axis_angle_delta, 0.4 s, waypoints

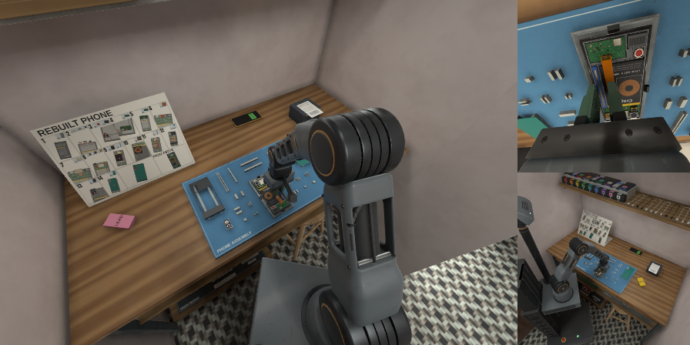R 438 180 42, 0 0 -100, -66 75 0, 16. Base. Head 10 53. Camera 13 179 696, 60 10 -80, 17 -99 0

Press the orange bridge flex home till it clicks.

position: 0.0 -0.1 -0.8; rotation: -0.19 -0.98 0.10 0.1
base: 0.0 0.0 0.0
